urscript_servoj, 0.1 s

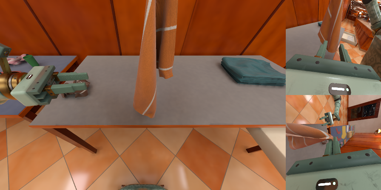R joints 151 25 -112 62 -28 99 -5, 519 -35 1267, -23 84 -49, -13 47 87, 2. L joints 20 81 1 134 159 -40 -51, 433 176 1037, 27 -96 -12, -96 -27 1, 38. Torso joints 186. Base. Head 0 48. Camera 217 0 1216, 67 0 -74, 0 -100 0
servoj([2.6404, 0.4294, -1.9581, 1.0864, -0.4869, 1.7251, -0.0839]) # right
rq_move(251) # right
servoj([0.3474, 1.4083, 0.0142, 2.3353, 2.7799, -0.6990, -0.8880]) # left
rq_move(166) # left
set_torso([0.186])
set_base([0.000, 0.000, 0.0000])
set_head([-0.0006, 0.8352])

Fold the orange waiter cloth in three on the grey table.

servoj([2.6656, 0.4555, -1.9790, 1.1344, -0.4606, 1.6171, 0.0061]) # right
rq_move(254) # right
servoj([0.4234, 1.3942, -0.0555, 2.3454, 2.7028, -0.6594, -0.8332]) # left
set_base([0.000, 0.000, 0.0002])
